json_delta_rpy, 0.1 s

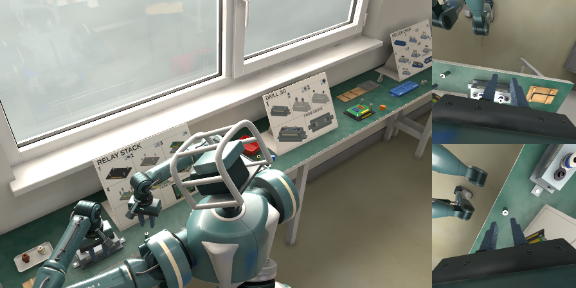R 371 108 76, 1 0 -100, 75 66 0, 28. L 302 321 131, 0 1 -100, 6 100 0, 28. Base. Camera -583 508 1229, 63 -48 -61, -60 -80 0

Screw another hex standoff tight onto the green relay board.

{"right": {"position": {"x": 0.1, "y": 0.1, "z": -0.8}}}
